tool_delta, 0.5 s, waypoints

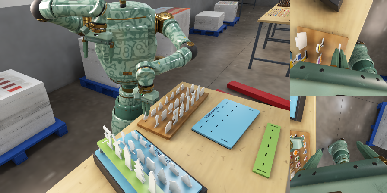R -224 315 878, -16 99 -3, -96 -15 25, 110. L -10 555 777, -1 100 0, -81 0 59, 3. Base. Camera 627, -2 52 86, 100 3 0

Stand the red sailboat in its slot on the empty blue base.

R500500500 L439457425500499502497 B500500500
